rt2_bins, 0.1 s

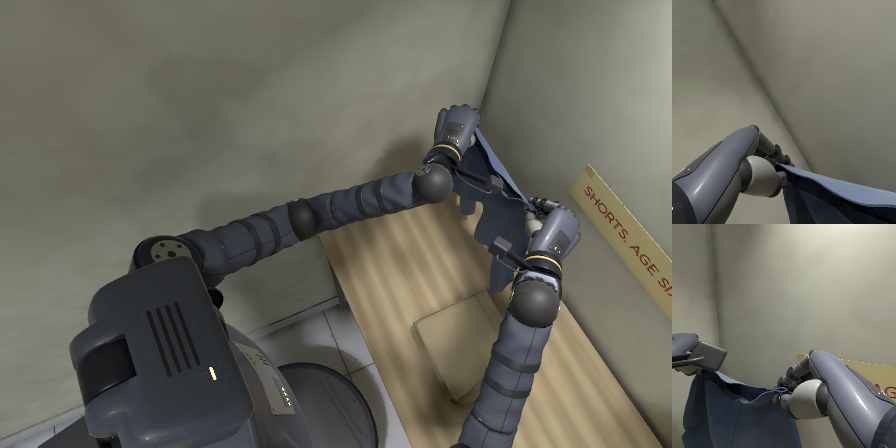R 688 -14 1151, 38 68 -63, 88 -6 47, 0, tips 16 40 125, 22 54 127, 3 48 126, -12 47 122, -27 49 109. L 732 197 1152, 63 27 -73, -58 -45 -67, 0, tips 15 -39 125, 21 -52 126, 2 -47 125, -12 -47 122, -27 -49 110. Base. Camera 204 -183 1916, 19 42 -89, 82 -56 -9

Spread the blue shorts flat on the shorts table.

0 128 128 128 128 128 128 255 128 128 128 128 128 128 128 128 128 128 128 128 128 128 128 128 128 128 128 128 128 255 128 128 128 128 128 128 128 128 128 128 128 128 128 128 128 128 128 128
